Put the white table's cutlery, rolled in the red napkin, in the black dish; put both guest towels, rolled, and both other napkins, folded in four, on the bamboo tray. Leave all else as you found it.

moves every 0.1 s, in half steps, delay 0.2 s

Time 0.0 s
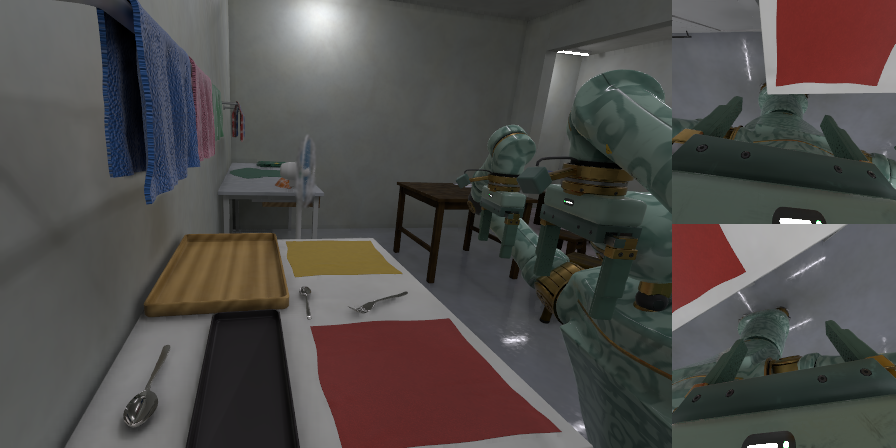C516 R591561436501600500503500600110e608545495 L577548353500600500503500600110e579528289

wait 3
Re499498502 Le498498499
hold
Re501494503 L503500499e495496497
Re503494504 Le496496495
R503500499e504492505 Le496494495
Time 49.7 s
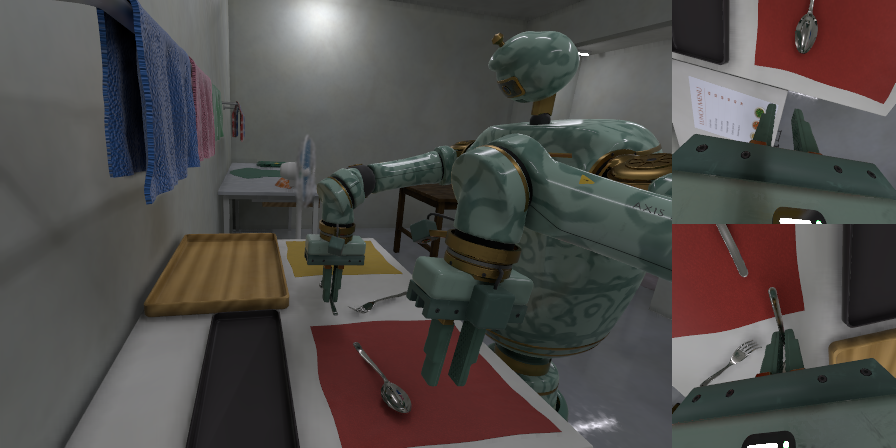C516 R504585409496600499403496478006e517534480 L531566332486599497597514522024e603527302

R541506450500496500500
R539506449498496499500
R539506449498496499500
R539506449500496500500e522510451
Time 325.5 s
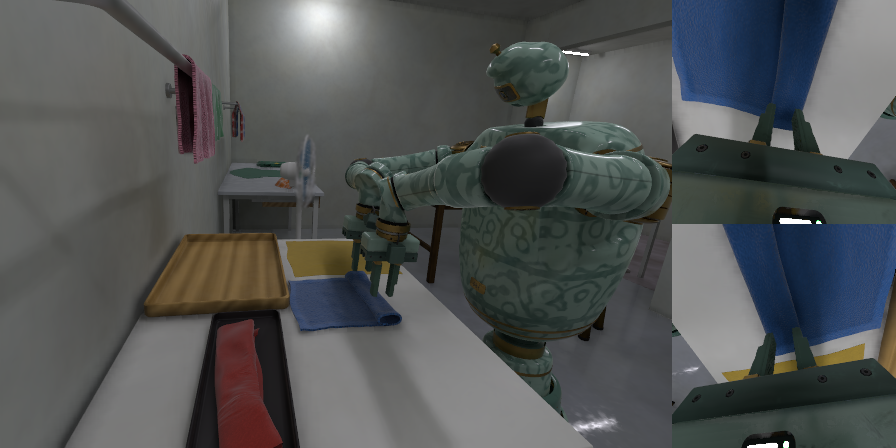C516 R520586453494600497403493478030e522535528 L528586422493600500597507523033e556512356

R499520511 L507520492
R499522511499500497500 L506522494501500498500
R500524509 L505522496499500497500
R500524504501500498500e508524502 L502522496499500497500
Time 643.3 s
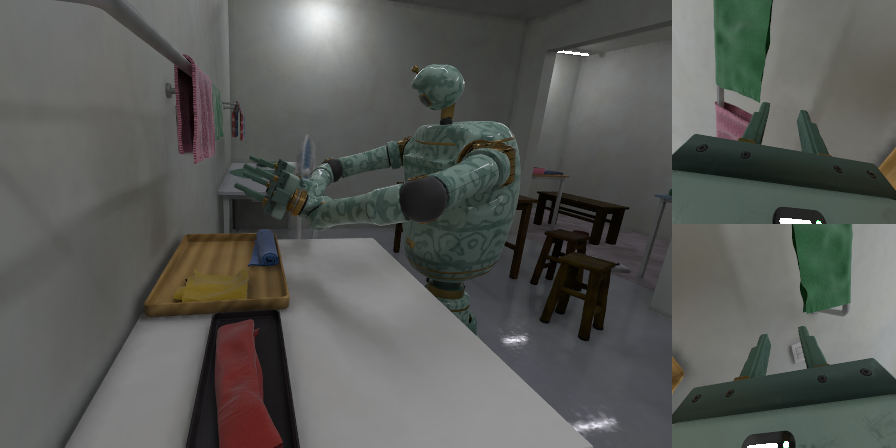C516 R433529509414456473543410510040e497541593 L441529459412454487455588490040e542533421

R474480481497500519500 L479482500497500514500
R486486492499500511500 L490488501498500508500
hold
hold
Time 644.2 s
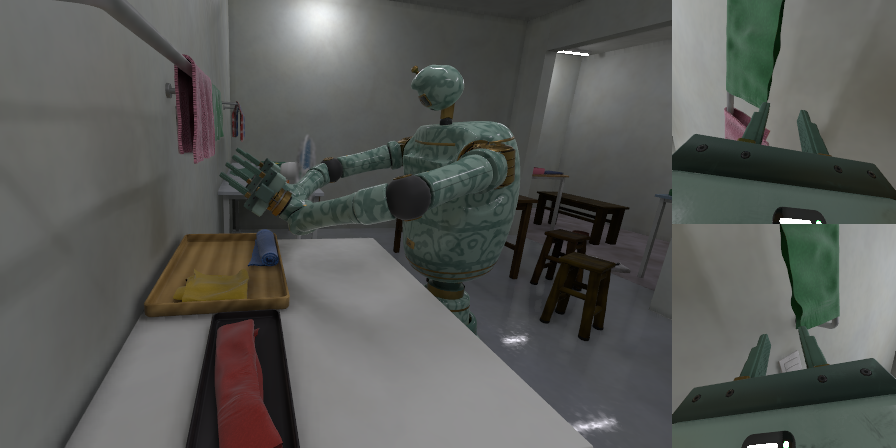C516 R427525504422443475556418513040e497540583 L436525459419443489444582487040e538534426

R498482492 L493482505
R496474486 L489476508
R495470484 L487470507
R495470484 L485468506
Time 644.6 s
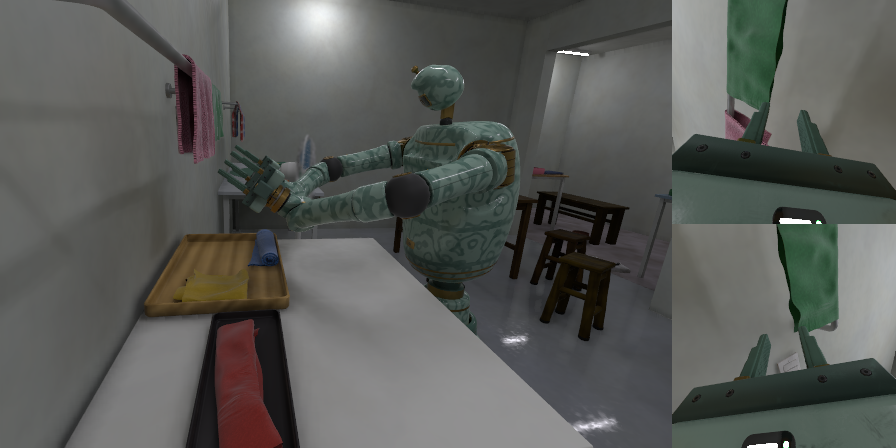C516 R426521502422443475556418513040e497538581 L435521460419443489444582487040e537532427

R496470486 L485470506
R496472491 L488472505
R497472494 L492472502
R497474496 L495474502
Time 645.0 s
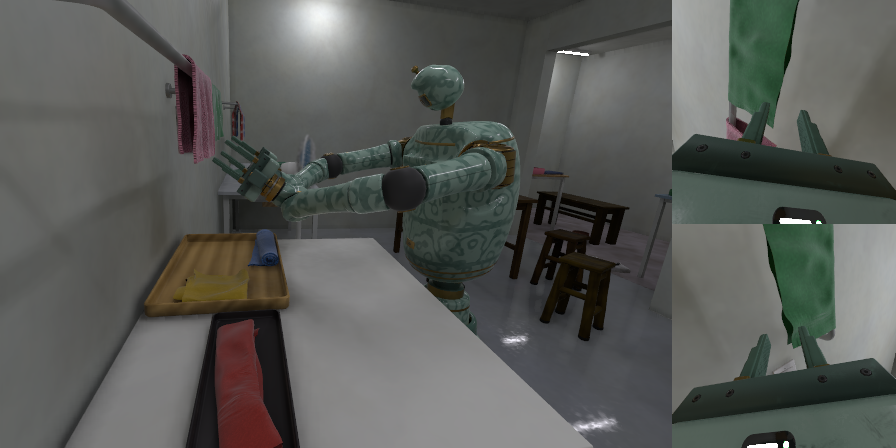C516 R425515499422443475556418513040e496535579 L431515461419443489444582487040e535529428

R496474498 L496474500e496478503
R496474500 L494474499
R497476501 L496478500
R497484501 L497482501
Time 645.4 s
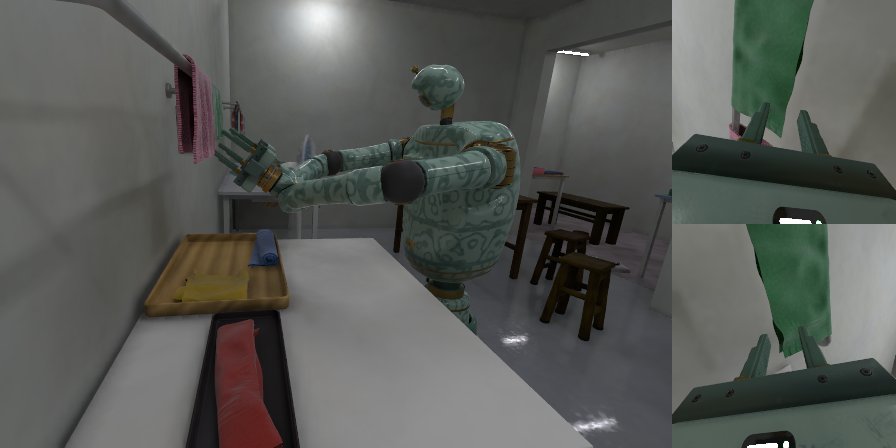C516 R424509498422443475556418513040e496532578 L430509461419443489444582487040e534525429

R497490501 L498488499
hold
hold
hold
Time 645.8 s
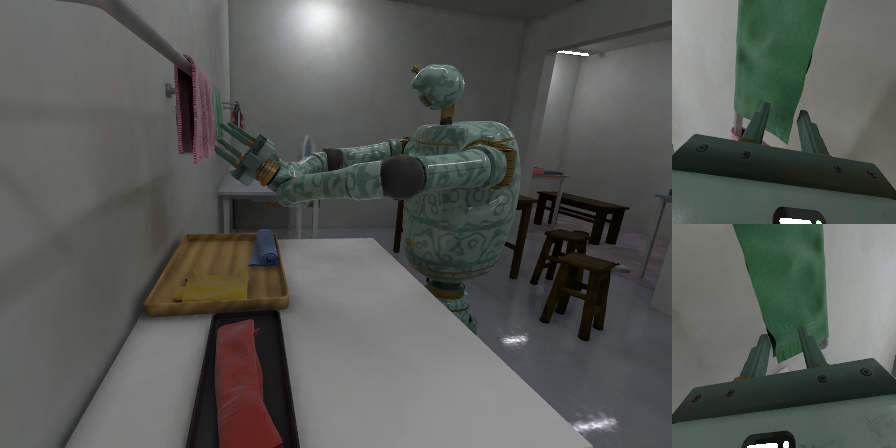C516 R423507498422443475556418513040e496530578 L429507461419443489444582487040e534524429

R503498499500500500497 L502498501500500500497
hold
R502498501500500500497 L502498501500500500497
hold
R502498501500500500497 L502500501500500500497
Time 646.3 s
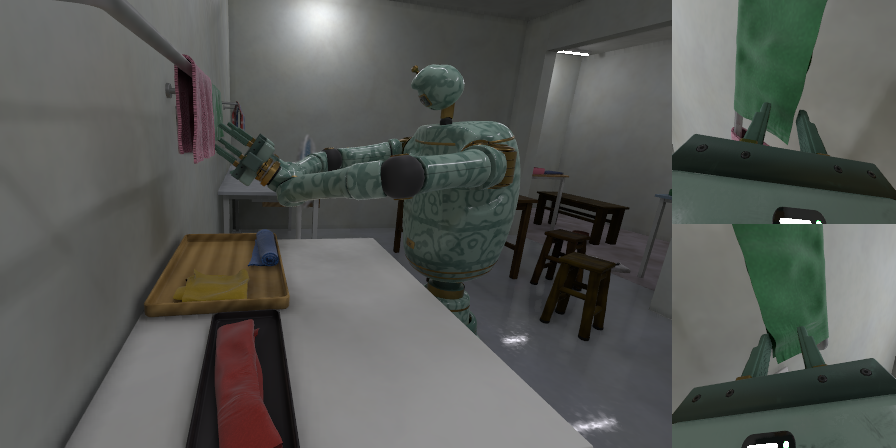C516 R423507498422443475556418513034e496530578 L429507461419443489444582487034e534524429

hold
R502498501500500500497 L503498499500500500497
hold
R502500501500500500497 L502498501500500500497
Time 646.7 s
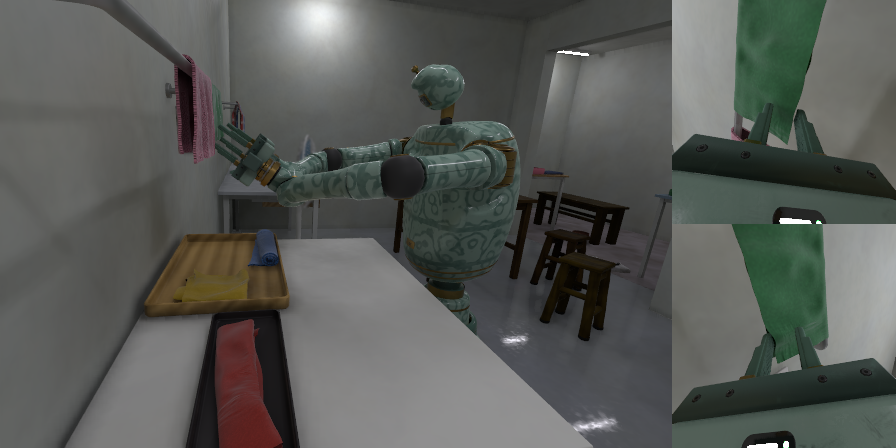C516 R423507498422443475556418513028e496530578 L429507461419443489444582487028e534524429

hold
R502498501499500502497 L500500500500500500497
hold
R501500498500500500497 L502498501500500500497
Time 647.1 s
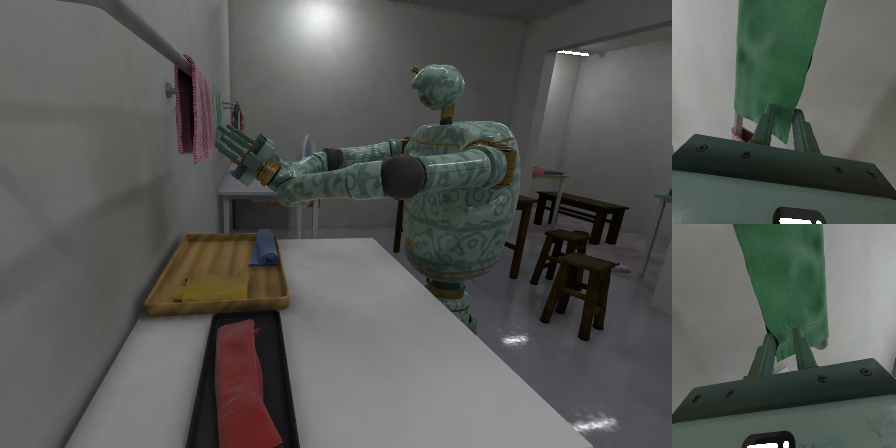C516 R423507498422443475556418513022e496531578 L429507461419443489444582487022e534524429

hold
R502498501500500500497 L502498501500500500497
hold
R502498501500500500497 L502498501500500500497
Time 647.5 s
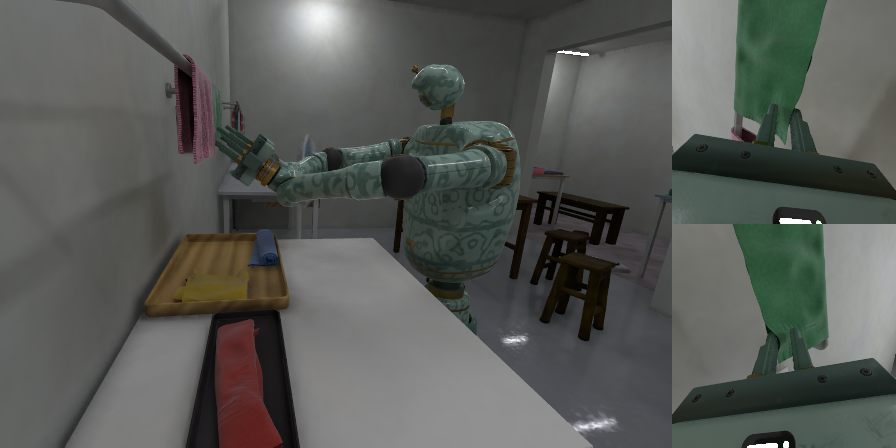C516 R423507498422443475556418513016e496531578 L429507461419443489444582487016e534524429

hold
R502498501500500500497 L503498499500500500497
hold
R502498501500500500497 L502500501500500500497
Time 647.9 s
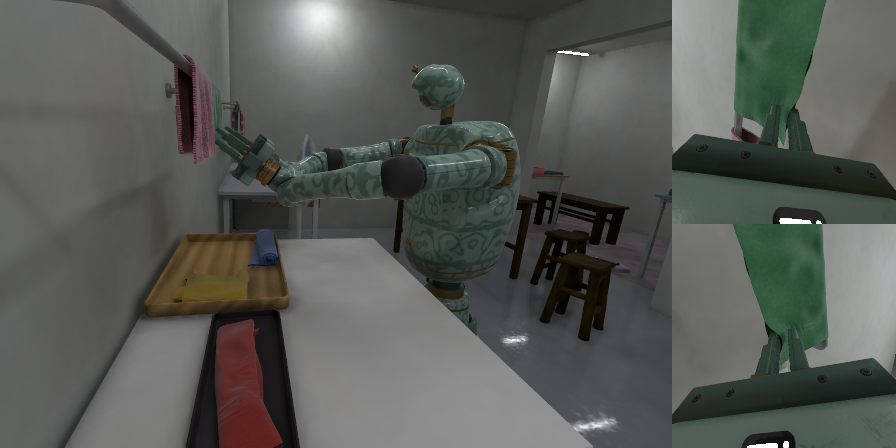C516 R423507498422443475556418513010e496531578 L429507461418443489445582487010e534524429

hold
R502500501500500500497 L500498500500500500497
hold
L502498501
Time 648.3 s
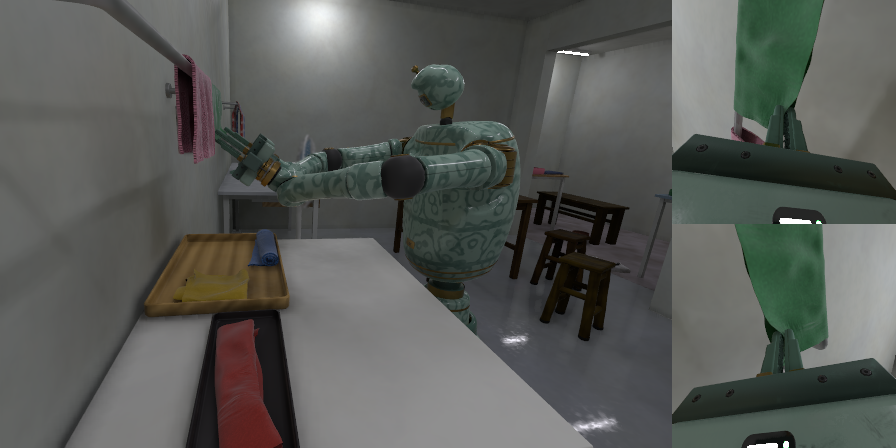C516 R423507498422443475556418513002e496531578 L429507461418443488445582487002e534524429

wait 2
R500498500500500500507 L502498501499500502507
Re499492497
L502500501500500500500
hold
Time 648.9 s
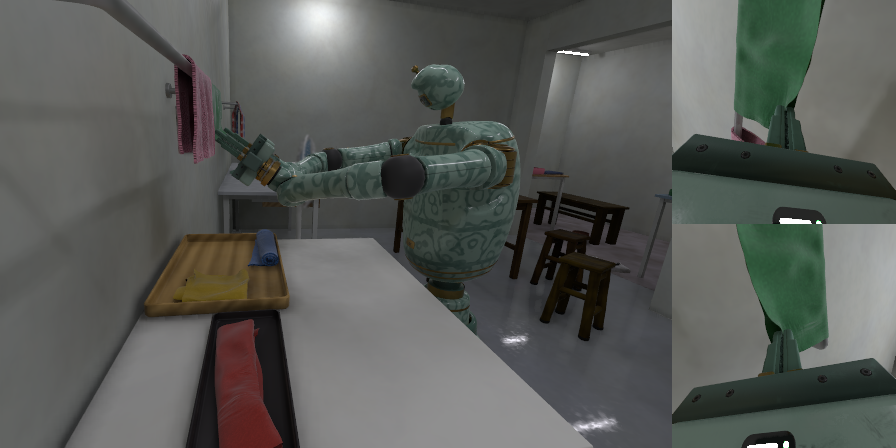C516 R423507498422443475556418513002e496530578 L429507461419443489444582487002e534524429

hold
hold
Re497488496
R503498499e497468494
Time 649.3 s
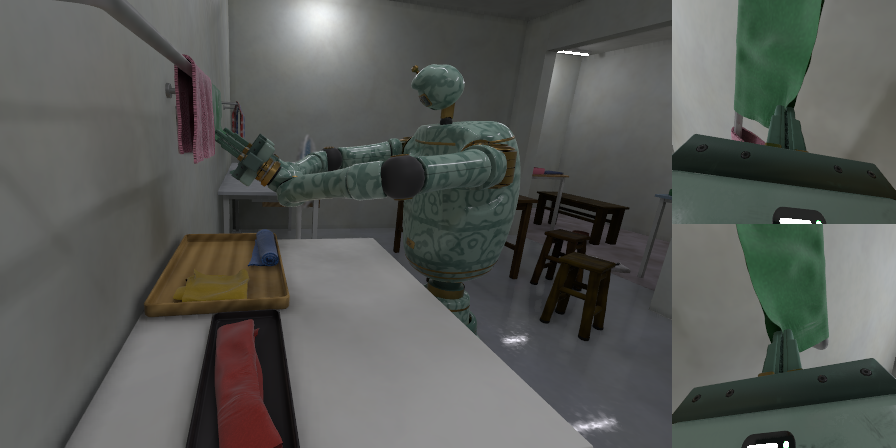C516 R423507498422443475556418513002e496530578 L429507461419443489444582487002e534524429

R503498499e497454489
Re500450488
Re501450485
Re504450480
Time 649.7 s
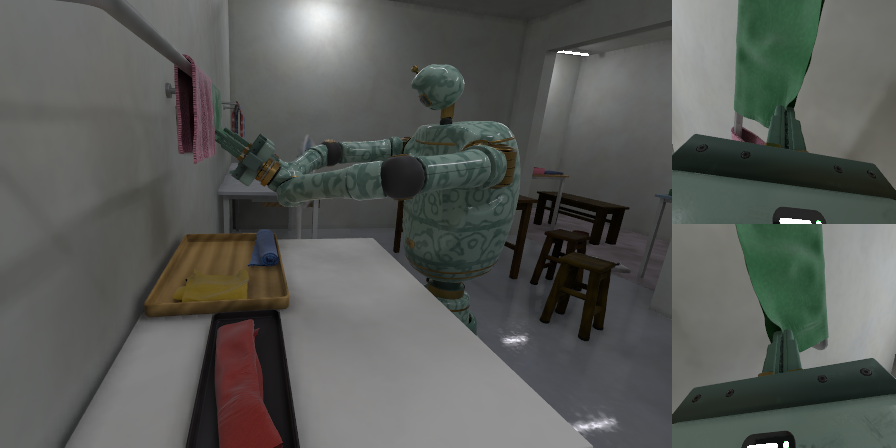C516 R423507498422443474556418513002e495521576 L429507461419443489444582487002e534524429

Re507452479
R506496501e507460483 L508496502
R518492505e502474501 L519492503
R530488507e498484517 L533488507
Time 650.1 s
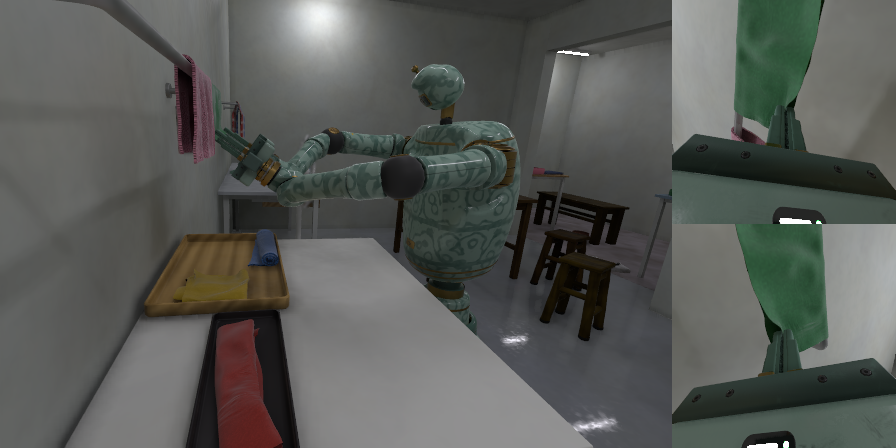C516 R423507498422443474556418513002e497511572 L430507461419443489444582487002e534524429

R543484510e496484528 L547484510
R551482512498500499500e497480530 L554482514501500498500
R552482513500500496500e497482535 L557482513502500496500
R552484513500502491500e499482531 L558484511502500492500
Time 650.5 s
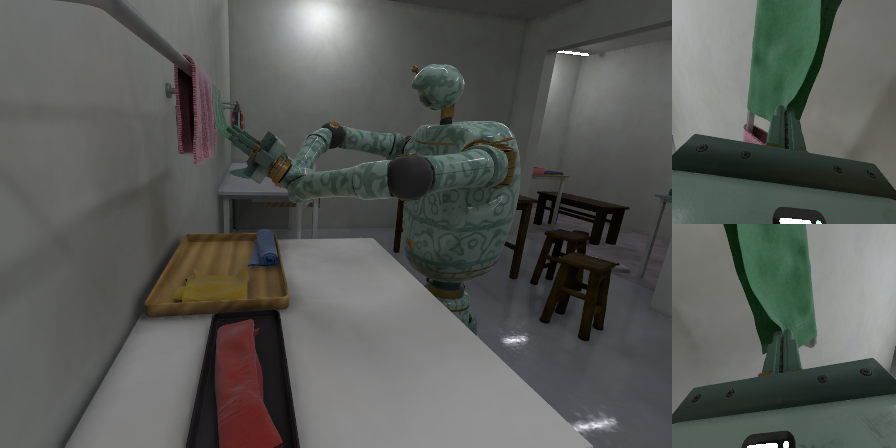C516 R432505500421444475555417513002e496507578 L439505463418444489445583488002e539523423

R552484513500502487500 L555486512503498486500
R553486511502500483500 L555486512504498484500
R552488513503500481500 L553488511505498482500
R552488513503502481500 L553488511506500481500e519482481
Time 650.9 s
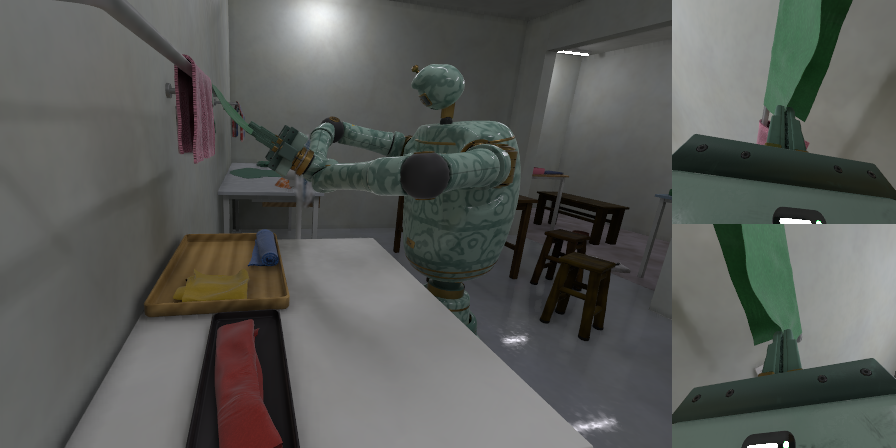C516 R443502503416452474546412511002e496503585 L451502466413452487454588489002e544521417

R552490513503502481500e503484520 L553490511506500481500e519480483
R552492513504502477500 L553492511505498478500e517484486
R552496513505502473500 L552496513507498474500e511488492
R551502514506502469500 L553502515507498470500e507486495
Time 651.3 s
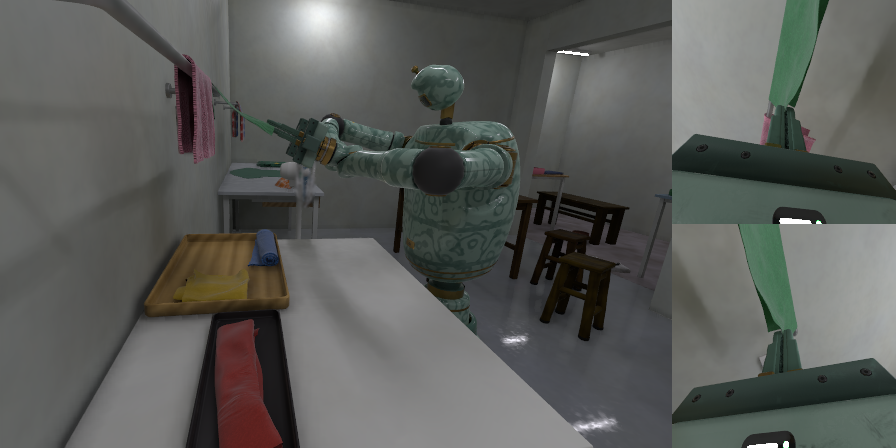C516 R454500506409467474532406507002e496499590 L462500468407467485468594493002e549517413

R550506516506502469500 L550506516508498468500
R551508514507502467500 L551506514508498468500
R553508515508502465500 L553508515508498465500
R550508516507502467500e502490501 L550508516508498465500
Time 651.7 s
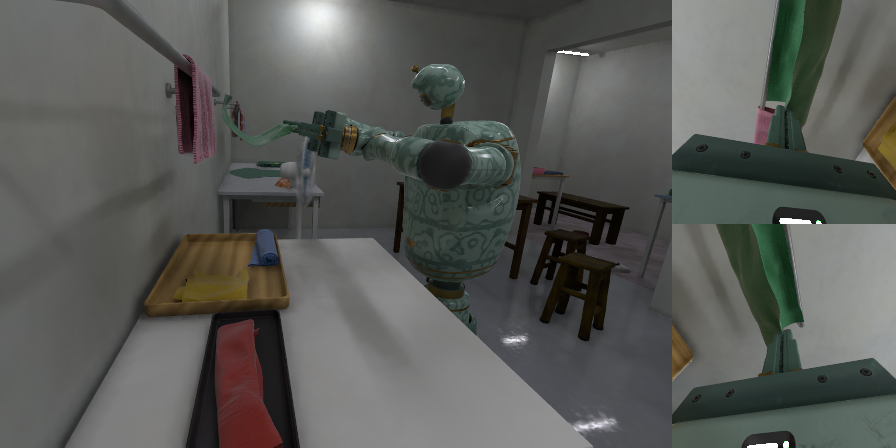C516 R465502509404491473509400502002e496499593 L474501471402490482491600498002e550515412

R543512517507502467500 L545510518508498465500
R536516517508502465500 L535516519509498466500
R526520519508502465500 L523520520508498468500e487462520
R518522521508502465500 L518524521508498465500
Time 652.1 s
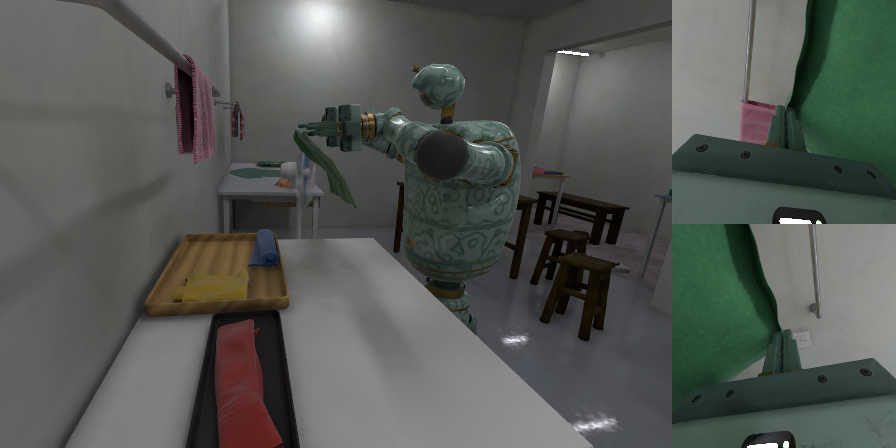C516 R475505513405516475484401496002e497496593 L484504475403516482516599504002e548510415

R514524521508502465500 L514524521508498465500
R512526520507502467500 L513524523508498465500
R512526520507500467500 L513526523508500465500
R511526522508500465500 L513526523508500465500
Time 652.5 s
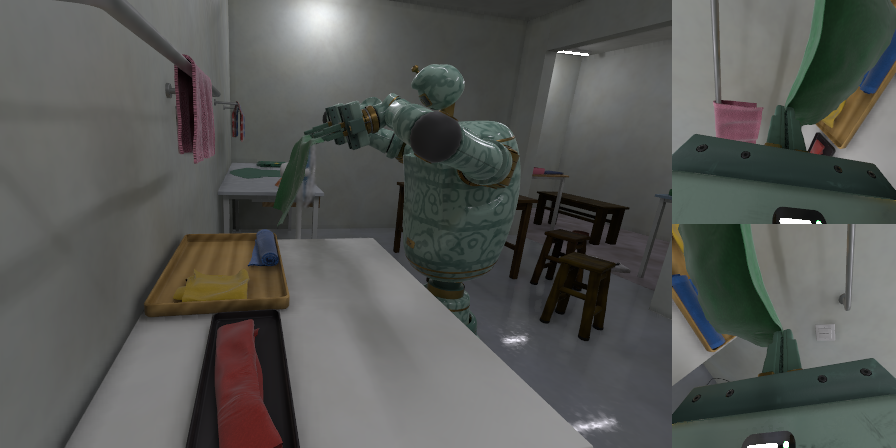C516 R478510517412541477460409491002e498493596 L487510480411541482540591509002e545501419

R511526522508502465500 L511526522508498465500
R509526521508502465500 L508526518508498465500
R505528516507500467500 L505528516507500467500
R499530515507500467500 L500530516508500468500
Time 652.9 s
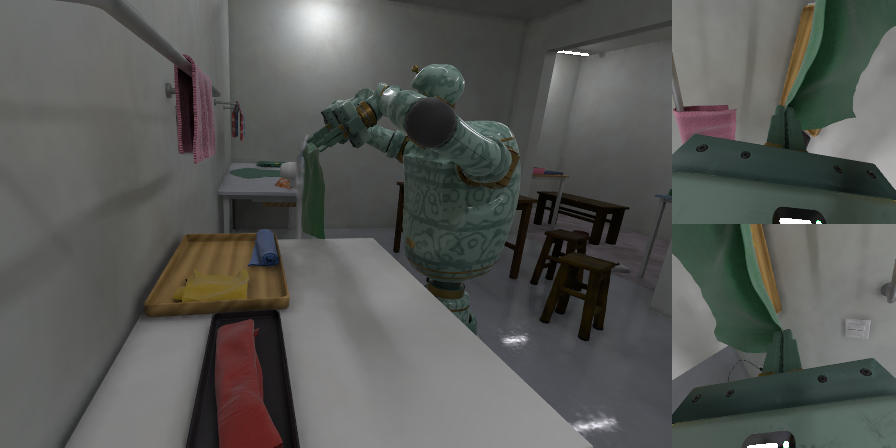C516 R481516522425563481438423486002e499492601 L489516484425564484562577514002e543496423

R496530516508500465500 L498530517509500466500
R496530516508500465500e493522505 L494530515508500465500
R494530515507500467500e494520503 L494530515507500467500
R495526513506500472500e496514503 L496526511506500472500
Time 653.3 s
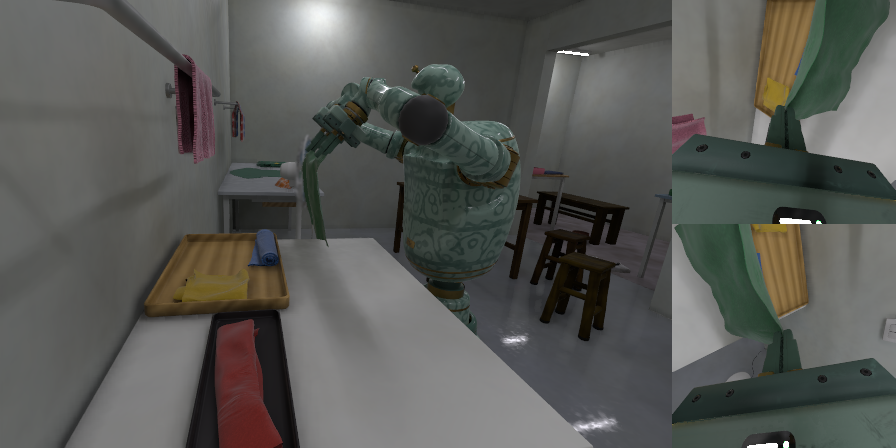C516 R480523525444582485420442482002e498496603 L488522488443582489580558518002e540496427

R497520510505500478500 L498518508505500478500
R499510506503500486500 L500510504505500487500
R501504503 L501504503
hold
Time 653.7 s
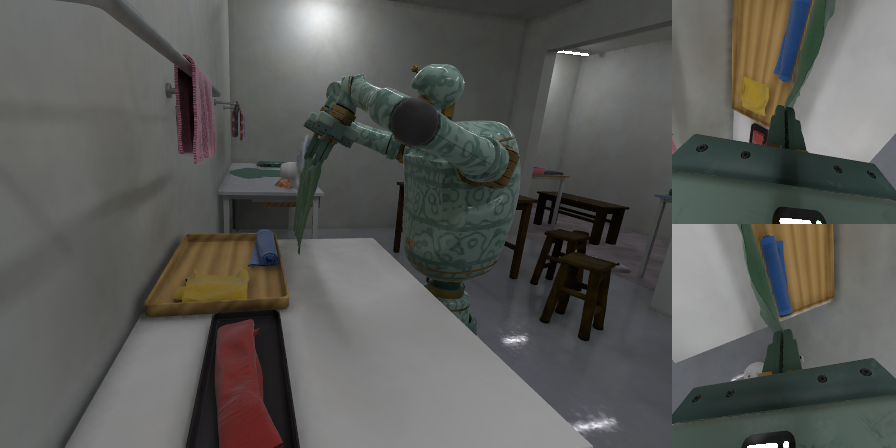C516 R479527527459590488412457480002e498498603 L487527490458591492588542521002e538497429

hold
L502500501
hold
hold
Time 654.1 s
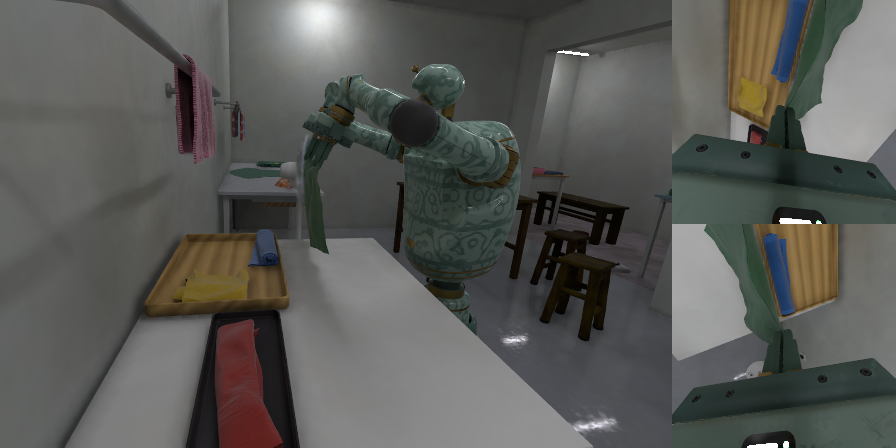C516 R479527528459591489412458480002e498498603 L487527490458591493588542521002e537497429

hold
hold
hold
hold
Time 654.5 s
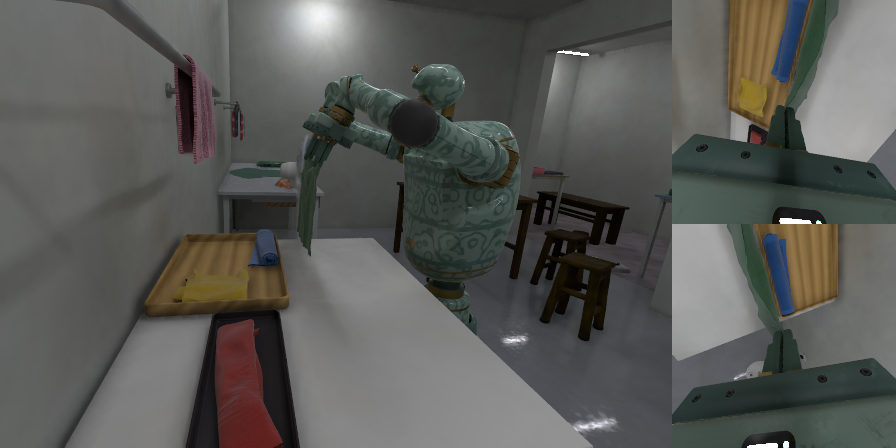C516 R479527528459591489412458480002e498498603 L487527490458591493588542521002e537497429

hold
hold
hold
hold
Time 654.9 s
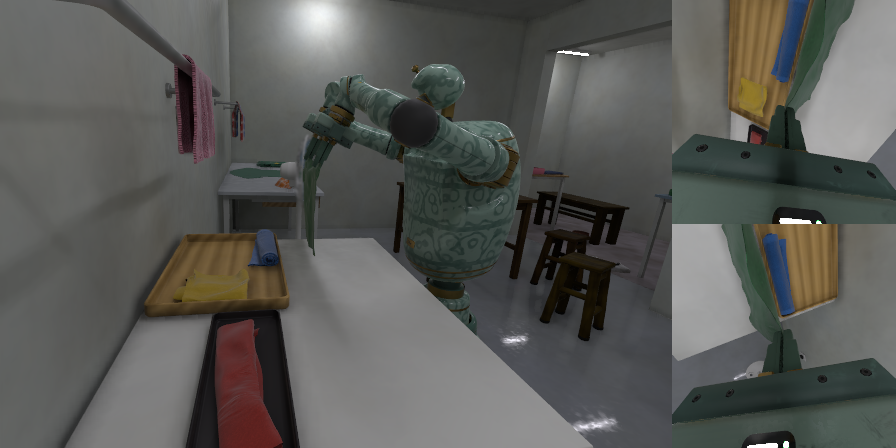C516 R479527527459591489412458480002e498498603 L487527490458591493588542521002e537497429

hold
hold
hold
hold
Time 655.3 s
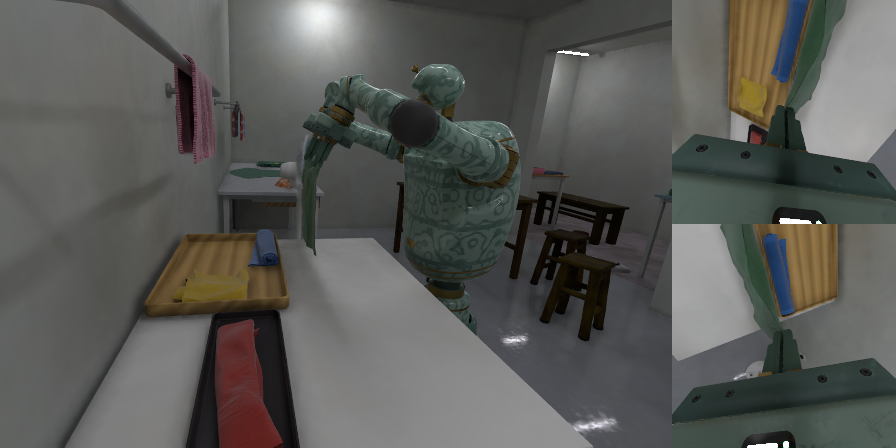C516 R479527527459591489412458480002e498498603 L487527490458591493588542521002e537497429

hold
hold
hold
hold
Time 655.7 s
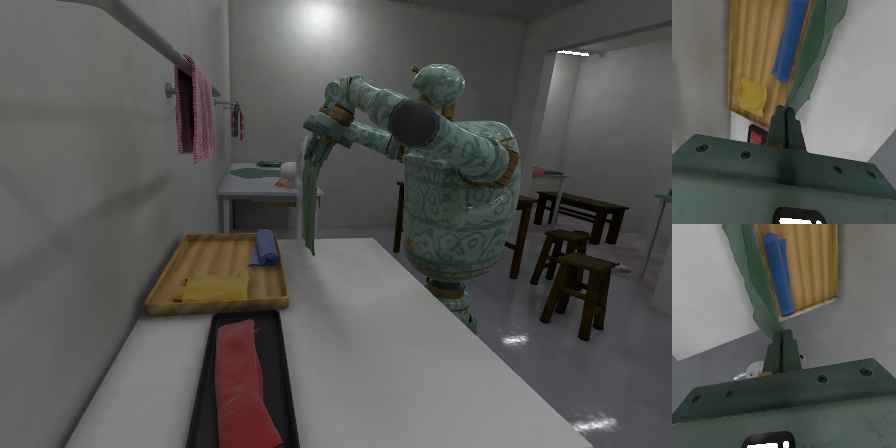C516 R479527527459591489412458480002e498498603 L487527490458591493588542521002e537497429

hold
hold
hold
hold
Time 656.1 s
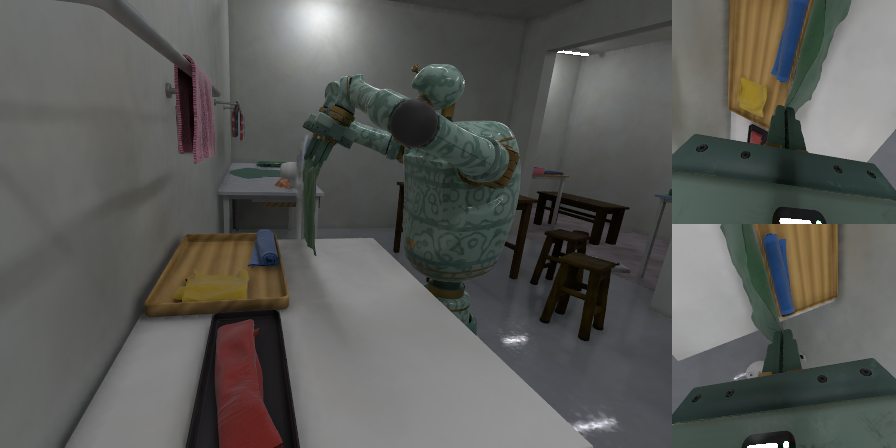C516 R479527528459591489412458480002e498498603 L487527490458591493588542521002e537497429

hold
hold
hold
R496506500501500498500 L496506498499500497500
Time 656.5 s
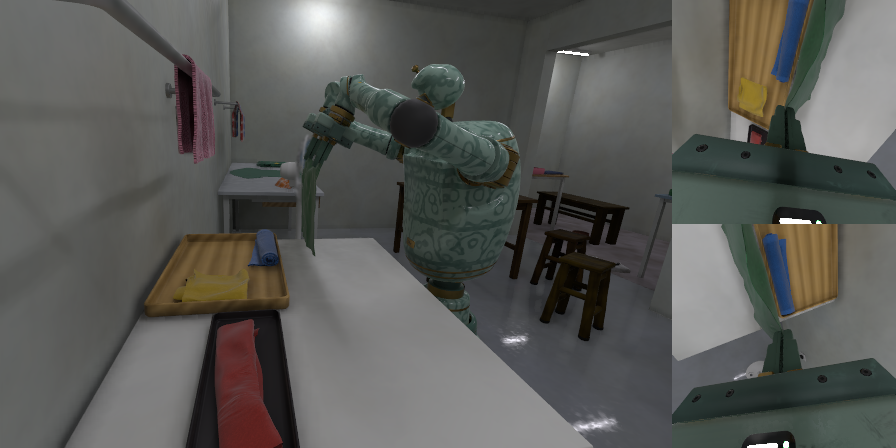C516 R479527528459591489412458480002e498498603 L487527490458591493588542521002e537497429

R491514500502500496500 L492514498500500496500
R489524499501500494500 L489524499501500494500e491528500
R492530498501500494500 L492530498501500494500
R500530500502500492500 L502530501502500492500
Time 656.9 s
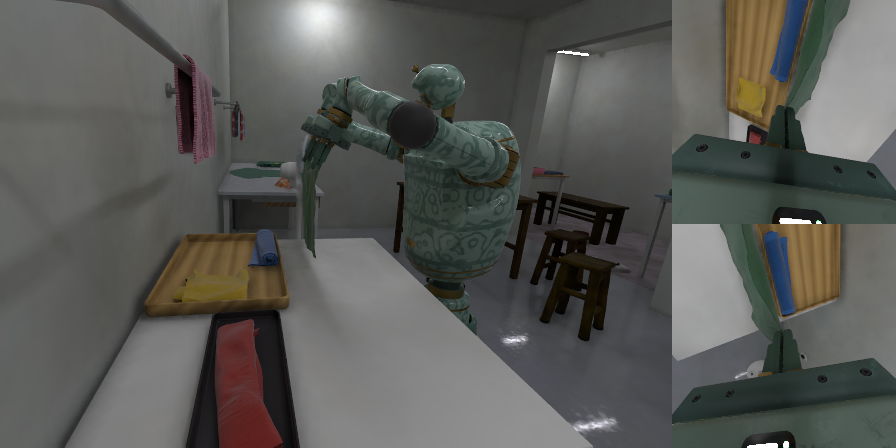C516 R477530527462592489410460480002e497501603 L486530490461592493590540521002e536500430

R512526502502500492500 L514526503502500492500
R527522505502500492500 L527522505502500492500
R536518508502500492500 L535518508502500492500
R539514508502500492500 L539512508502500492500
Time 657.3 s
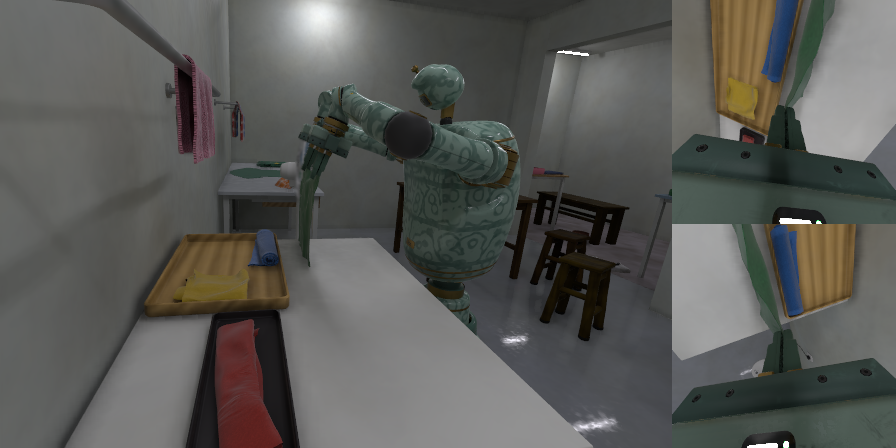C516 R479536528467594491408466479002e496503603 L488536490466594494592534521002e536503429

R539512508502500492500 L539512508502500492500
R539514508501500494500 L538514509502500492500
R539516508501500494500 L538516509501500494500
R538518509502500492500 L538518509501500494500
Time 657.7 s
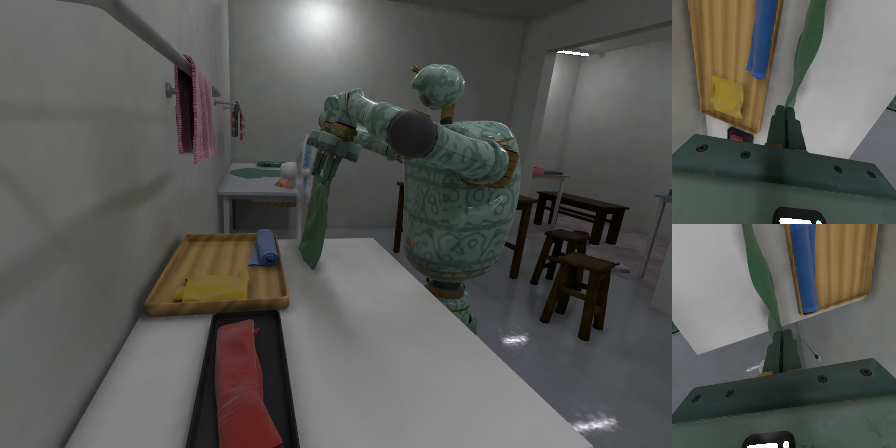C516 R488540530472596492407471479002e497502605 L496540492472596496593529522002e537503428

R536518508500500491500 L536518508502500492500
R537520507500500491500e498512504 L536518508502500492500
R537522507502500492500 L536520508500500491500
R535522508502500492500 L535522508500500491500
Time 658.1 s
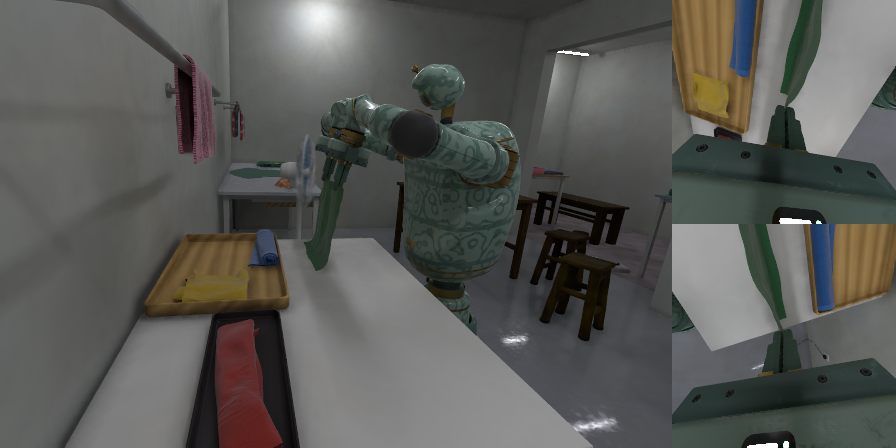C516 R496544531478597493405477479002e497503606 L504544494476597497595524522002e538503427

R535524508502500492500 L535524508502500492500
R533526507502500492500 L535526508503500490500
R531528506503500490500 L533528507503500490500e496524498
R530528507501500489500 L530528507503500490500
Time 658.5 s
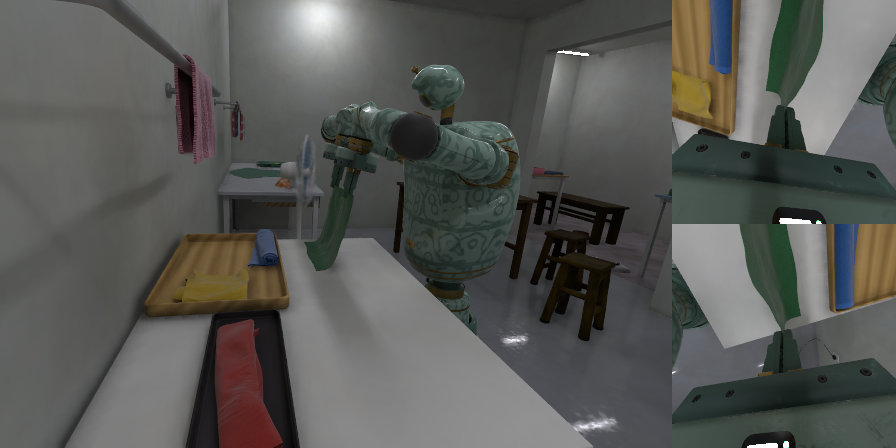C516 R503550533483598494404482478002e497505606 L511549495483598498596517522002e538504426

R530528507501500489500 L530528507503500490500
R533528507503500490500 L532528508501500489500
R531528506503500490500 L531528506501500489500
R528530506501500489500 L529530505503500490500
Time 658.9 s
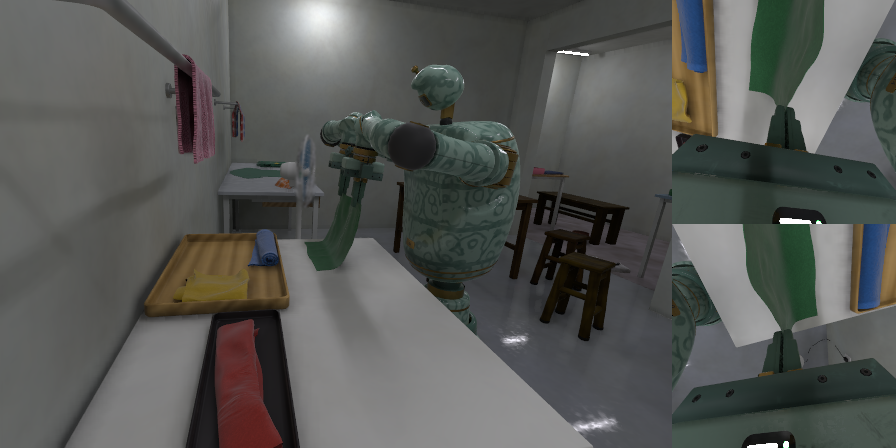C516 R510556535490599496403490478002e496508607 L518556497490599500597510522002e537509426

R524532506502500488500 L527532505504500489500
R522534505502500488500e498534499 L522534505502500488500
R520534504502500488500e498538499 L520534504502500488500
R519528503501500489500 L518528505502500488500
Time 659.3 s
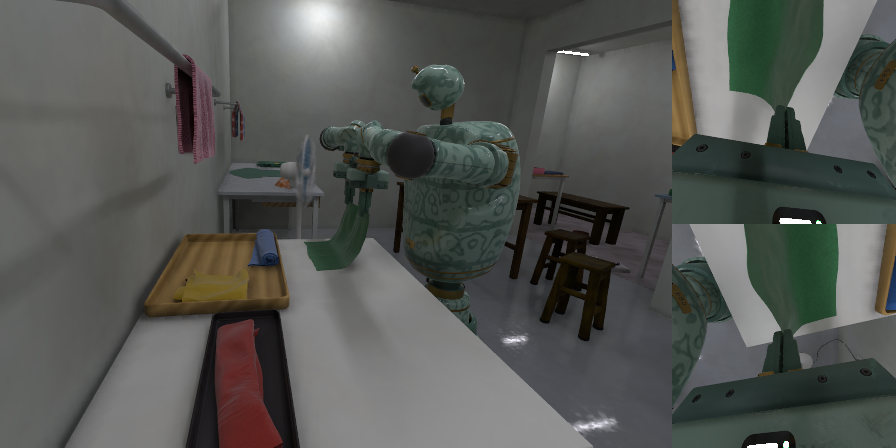C516 R515563536499600498402499478002e496514607 L524563498498600502597501523002e537514426

R512520502502500492500 L512520502502500492500
R506510501 L506510501
R504502502501500498500
hold
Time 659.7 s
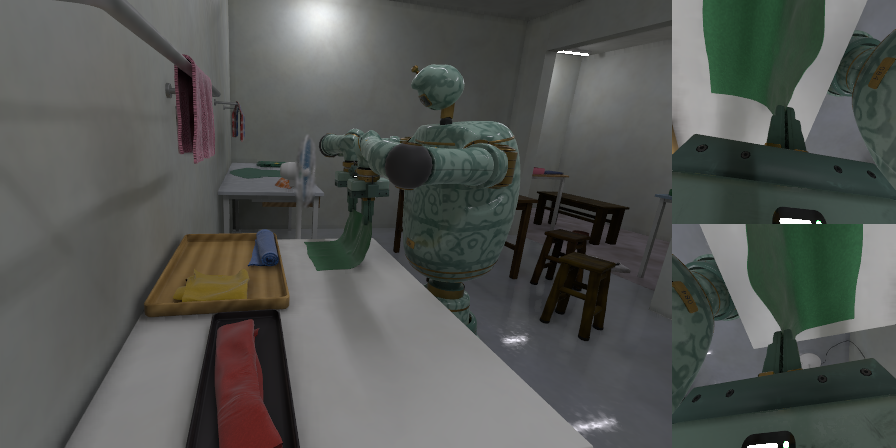C516 R517568536505600500403505478002e495519607 L526568499505600503597495523002e536518426

hold
hold
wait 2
R494502499501500498500 L494500499499500497500
R483504498500500496500 L485502499500500496500
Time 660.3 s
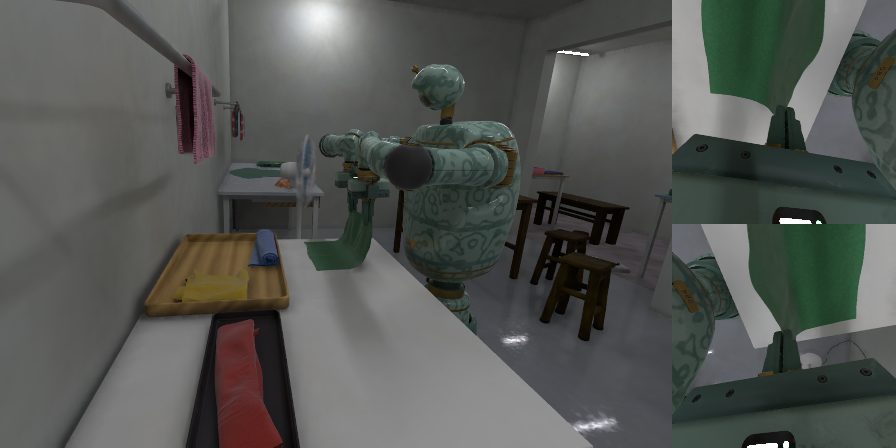C516 R518568537506600500403505478002e495519607 L526568499504600503597495523002e536518426

R474506497501500494500 L475506496501500494500
R468508496501500494500 L467508493502500492500
R466514495501500494500 L467510493502500492500
R466516495501500494500 L469514494501500494500
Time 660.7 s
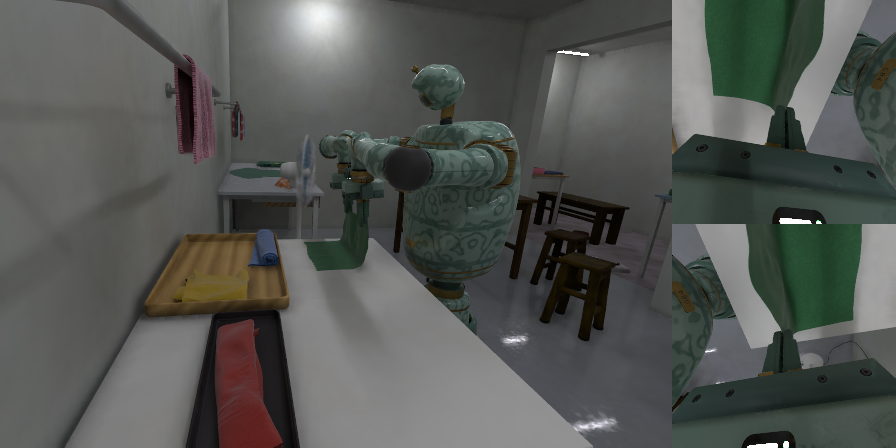C516 R512569536510599501403510478002e496521607 L521569498510599504597490522002e536520426

R471520495501500494500 L471520495501500494500
R473524495501500494500 L472524494503500495500
R473524495501500494500 L473526495503500495500e499530506
R473524495503500495500 L473524495500500496500e498530508
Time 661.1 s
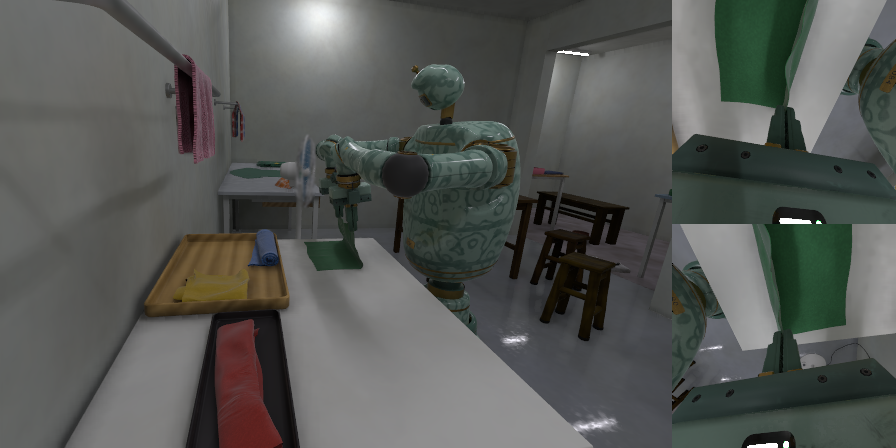C516 R506574535515599502404515478002e496525606 L514573497515599505596484522002e535524427

R473526495502500496500 L473524495500500496500e495522509
R473526495500500496500 L474526493500500496500
R473524495500500496500 L474526493500500496500
R476522494500500496500 L476524494502500496500
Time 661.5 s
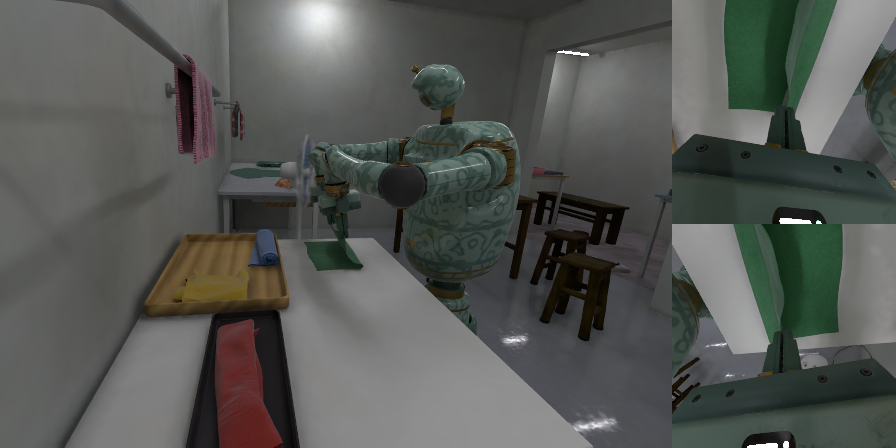C516 R499580533520598503404520478002e496529604 L508579495519598506596480522002e534529429

R480524496 L480524496
R480524496501500498500 L480522496501500498500
R480524496 L480522496
R480522496501500498500 L480522496499500497500
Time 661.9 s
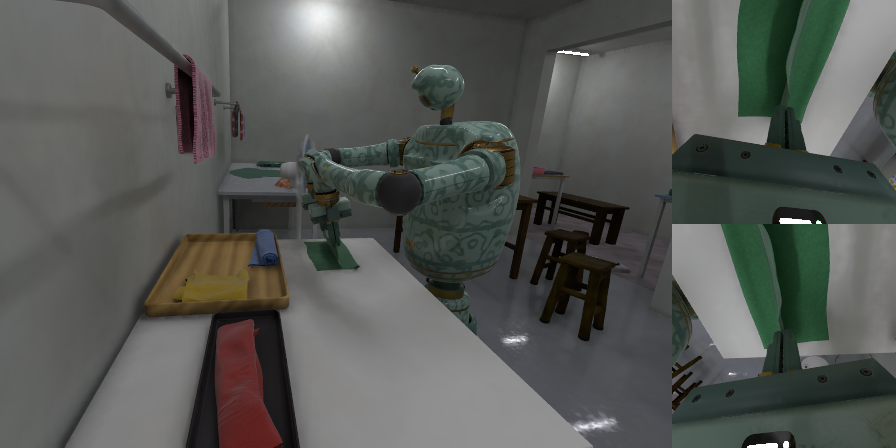C516 R494585532523597503405523478002e496533601 L503584494522597507595477522002e534533431

R480520496 L480522496
R481520497 L482522495
R483520498500500500500 L484520496
R486518497 L486518497
